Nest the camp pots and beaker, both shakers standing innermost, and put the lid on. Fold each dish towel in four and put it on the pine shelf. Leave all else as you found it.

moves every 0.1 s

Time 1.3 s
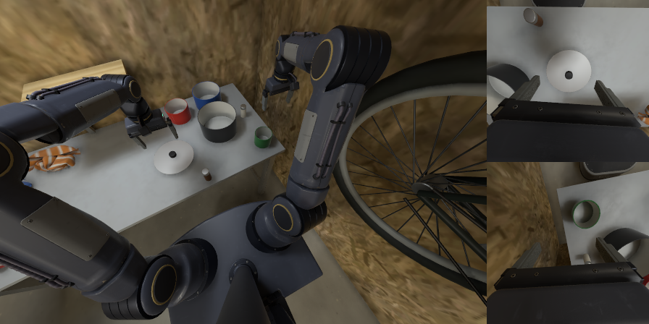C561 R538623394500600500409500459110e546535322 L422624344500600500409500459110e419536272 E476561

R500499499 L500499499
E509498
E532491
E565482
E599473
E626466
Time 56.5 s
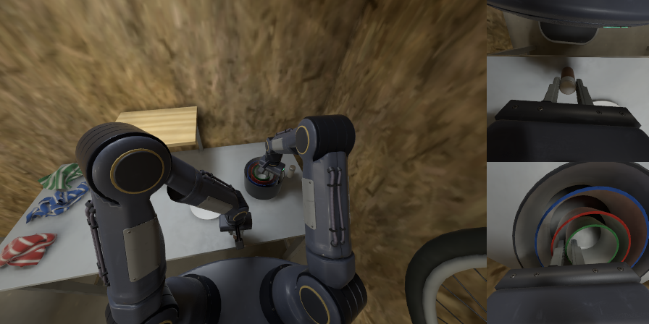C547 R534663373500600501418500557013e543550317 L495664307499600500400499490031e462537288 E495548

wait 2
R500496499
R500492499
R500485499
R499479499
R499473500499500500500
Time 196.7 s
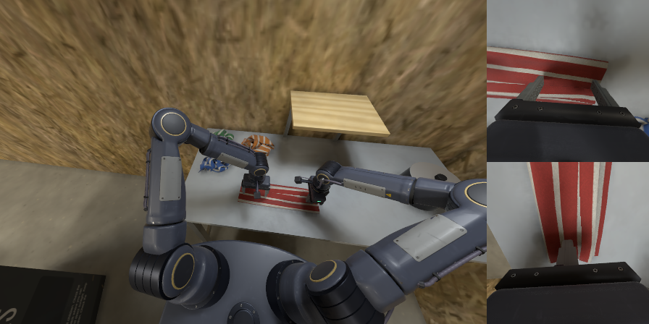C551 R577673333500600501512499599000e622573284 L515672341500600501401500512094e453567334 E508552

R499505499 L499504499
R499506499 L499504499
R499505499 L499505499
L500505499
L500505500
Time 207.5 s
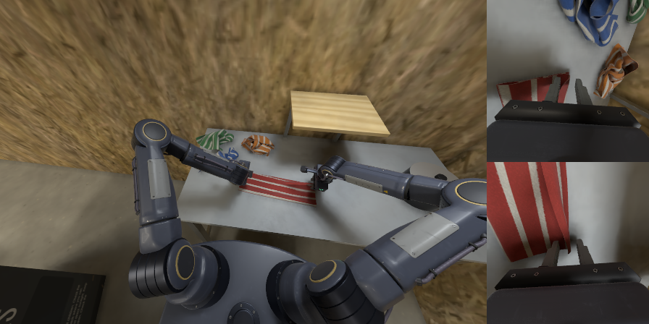C551 R589674356505597526519474595034e623576285 L505672373514579560518438577029e434578337 E508552

hold
hold
R499500499500500500466 L500500499500500500471
hold
hold
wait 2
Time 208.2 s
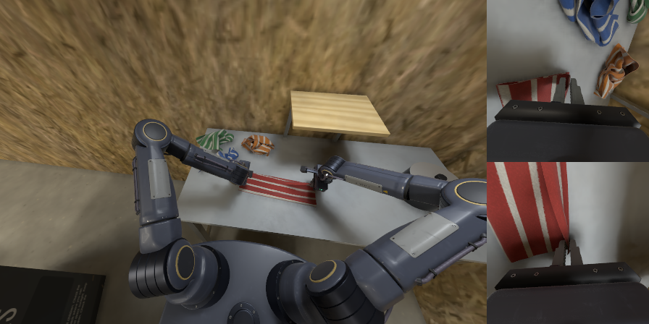C551 R588674356505597525519474595002e623576286 L505672373514579560518439577002e434579337 E508552

hold
hold
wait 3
R500497499 L499498498499500499500
R499495497499500501500 L499496497497500499500
R498492495499499503500 L498492495493501498500
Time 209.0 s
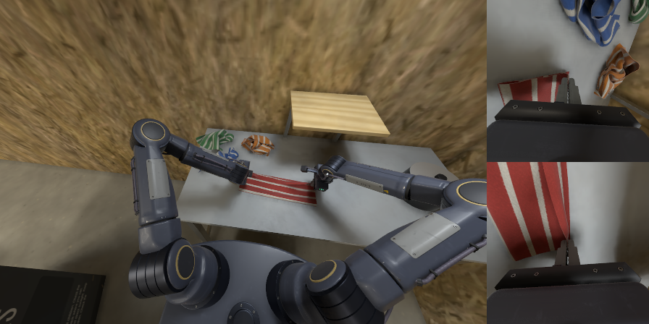C551 R588673355504597525519475595002e623575285 L505672373515581557518441579002e434578336 E508552

R498490493498499504500 L498489493490501497500
R498488492498500505500 L498488491488502496500
R497486491497500505500 L498487490487502496500e487487489
R497486491497500505500 L498486491486502496500
R497486491497500505500 L498486490486502496500
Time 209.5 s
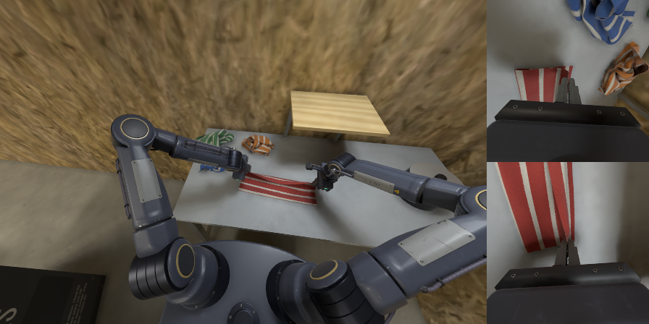C551 R587667351496598521520481596002e624573280 L504665369522590538517458589002e428570331 E508552

R497486491497500506500e505501489 L498486490486502496500
R497486491497500506500 L498485489486502496500
R497487490497500505500 L498486487487501497500
R496487489497500505500 L497487484488501498500
R496487486497500504500 L495488480489501500500
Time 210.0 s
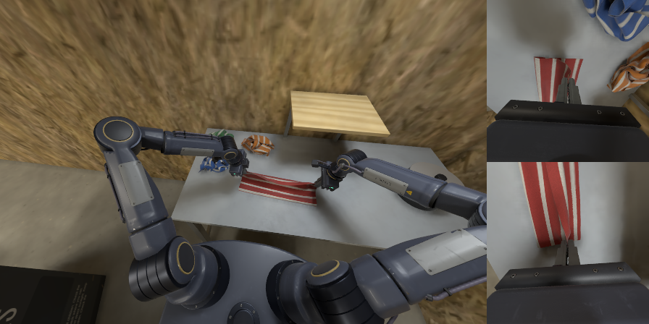C551 R586660346487598516522488597002e626571274 L503658362528595516517478596002e421569327 E508552

R495487483496499504500 L495488477490502502500
R494488480496499503500 L495488476491502503500
R494489479496499503500 L494488476491501503500
R494489478496500503500 L494489478491501503500
R493489478496500503500 L495490479491501503500
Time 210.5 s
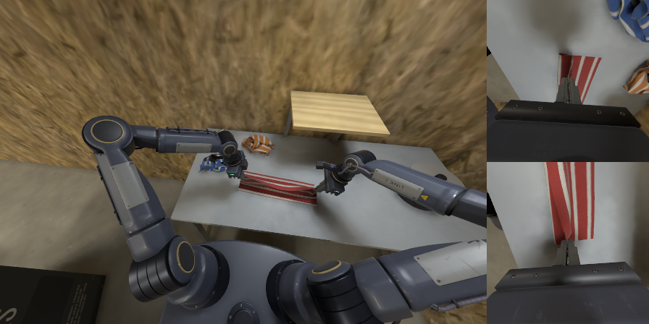C551 R583654336481598509522495598002e626567267 L501653351524597501520494598002e419567324 E508552

R493489479496500503500 L497492484493501502500
R494491481497499502500 L497495490496500501500e497502500
R496493486498499502500 L498497495
R497495491498500501500
hold
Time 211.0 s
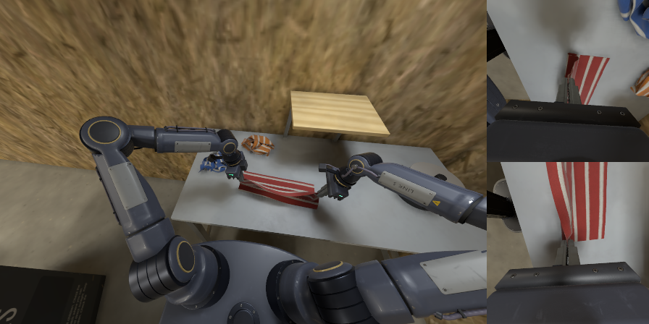C551 R581651329478597505521500598002e625564261 L500651348522597496521500598002e418567324 E508552

R499499498
hold
hold
hold
hold
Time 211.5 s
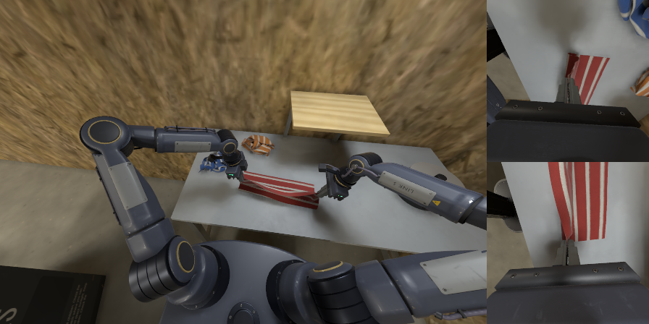C551 R581651329478598504521500598002e625564261 L500651348522597496521500598002e418567324 E508552

hold
hold
hold
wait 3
R500498498 L499499499
R501497497 L498498499
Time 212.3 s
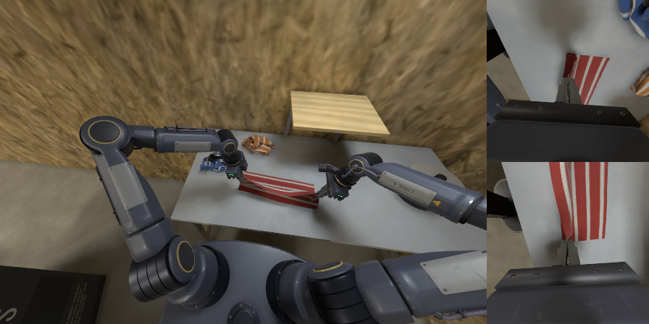C551 R581651329478598504521500598002e625564261 L500651348522597496521500598002e418567324 E508552

R501496497 L497497498
R501497497 L497496498
R501497497 L498496498
R502497496 L498496498
R502496496 L497497498499501500500
